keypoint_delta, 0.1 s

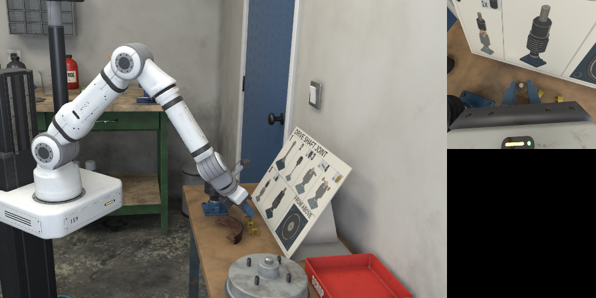R 101 609 1273, 53 77 35, 55 0 -84, 22. Camera 648, 1 30 95, 100 -4 0

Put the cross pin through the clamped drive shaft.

R491498493516481512517480513
